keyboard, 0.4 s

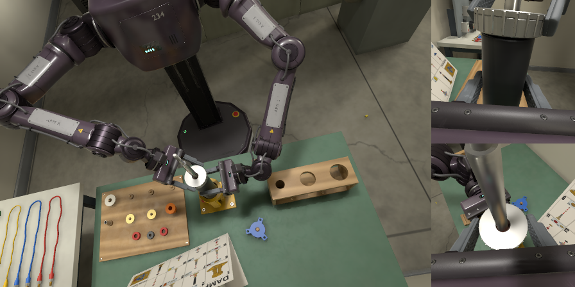R -220 728 221, 71 67 -22, -29 0 -96, 71. L -221 815 220, -98 10 -16, -16 1 99, 60. Base. Camera 1745, -19 89 40, 98 21 0

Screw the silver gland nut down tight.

R> f1 w1 e37 x11 L> x10
